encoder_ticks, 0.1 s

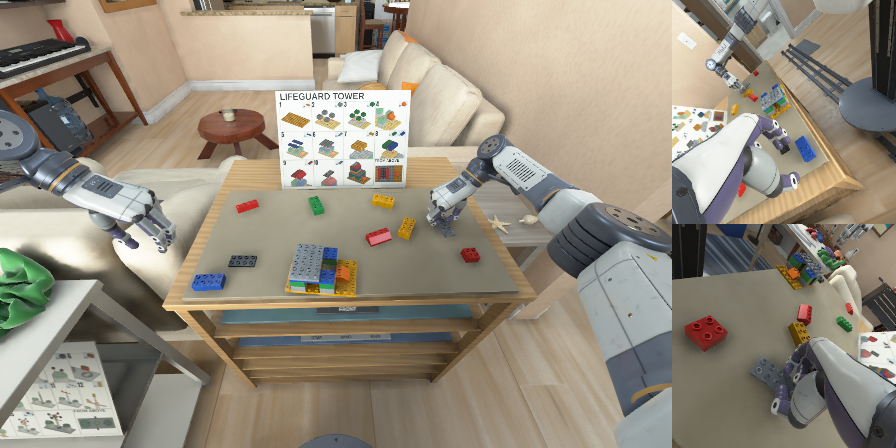R joints 77 31 -76 33 114 -94 -105, 641 -299 16, 0 0 -100, -28 96 0, 7, tips 17 30 107, 18 62 108, 7 43 69, -10 40 62, -22 40 56. L joints 67 77 -54 101 122 -89 -65, 438 353 164, 0 0 -100, 0 100 0, 43, tips 15 -18 124, 24 -76 126, 7 -76 125, -10 -40 66, -21 -40 59. Torso joints 607. Base. Head 0 45. Camera 131 0 521, 71 0 -71, 0 -100 0
2927,2399,1178,2424,3341,973,849,7,17,30,107,18,62,108,7,43,69,-10,40,62,-22,40,56,2809,2929,1431,3195,3434,1038,1312,43,15,-18,124,24,-76,126,7,-76,125,-10,-40,66,-21,-40,59,607,0,0,2048,2049,2559

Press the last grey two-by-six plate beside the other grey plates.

2928,2399,1179,2426,3341,973,851,4,17,32,105,19,58,107,7,44,69,-10,41,61,-21,40,55,2809,2929,1431,3195,3434,1038,1312,43,15,-17,124,25,-76,126,7,-75,125,-10,-40,66,-21,-40,59,607,0,0,2048,2048,2559
